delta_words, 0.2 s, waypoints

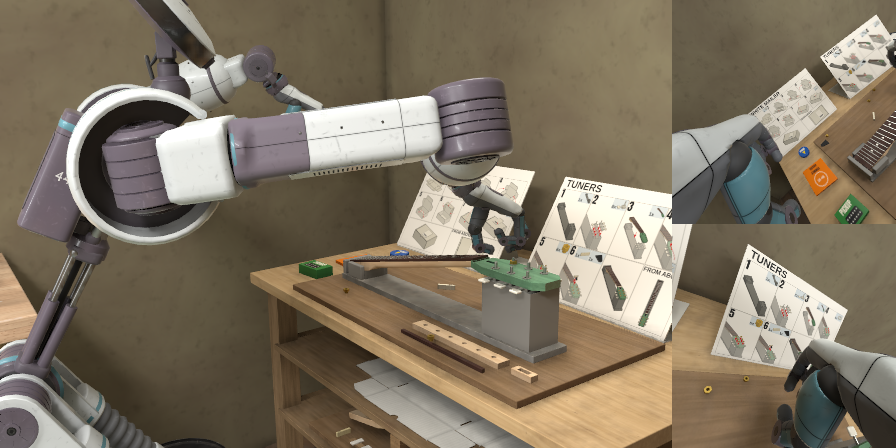R 346 424 1469, 3 100 -2, 100 -3 0, 11, tips 24 36 133, 26 80 135, 9 54 93. L -83 215 1881, 0 100 0, -94 0 -35, 42, tips 22 -16 147, 21 -101 148, 9 -55 93. Base. Camera 566, -1 23 97, 100 4 0

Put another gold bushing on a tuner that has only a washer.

R right 4 down 20 away 52 tipaway 1 ccw 10 tipright 1t500500500i500500500m500500500 L right 0 tipaway 0t499499500i500500500m500500499 B500500500
